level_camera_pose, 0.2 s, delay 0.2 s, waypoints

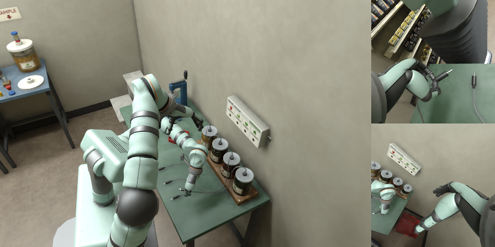R -19 586 602, 0 100 0, 97 0 24, 81, tips 13 -10 103, 18 89 104, 3 90 105. L -10 1088 694, -6 99 8, 27 -6 96, 0, tips 15 -30 90, 16 -44 91, 5 -37 55. Base. Camera 1981, -1 68 73, 100 2 0
R495647401500600500597500524081t500500500i500500500m500500500 L497772423494599508527494596000t500500500i500500500m500500500 B500500500

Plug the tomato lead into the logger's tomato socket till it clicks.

L499762432504599512550488586001t501494497i501506497m500500499 B499500500
